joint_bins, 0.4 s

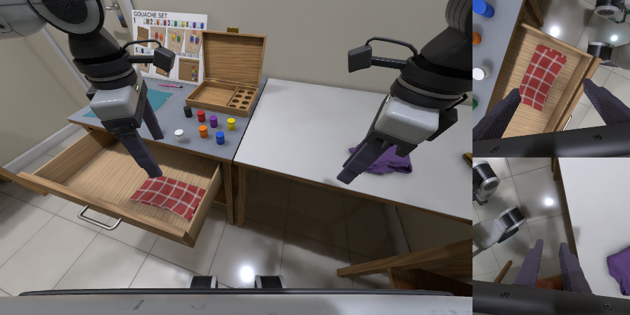R joints 122 59 -99 125 114 -95 16, 339 -232 897, 0 0 -100, 76 -64 0, 29. L joints 118 46 -102 112 111 -91 -11, 400 188 887, 0 0 -100, -97 -25 0, 110. Torso joints 204. Base. Head 0 50. Camera 147 0 1168, 64 0 -77, 0 -100 0

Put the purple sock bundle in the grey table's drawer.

128 128 128 128 128 128 128 57 128 127 128 127 128 128 128 219 128 128 128 81 128 128
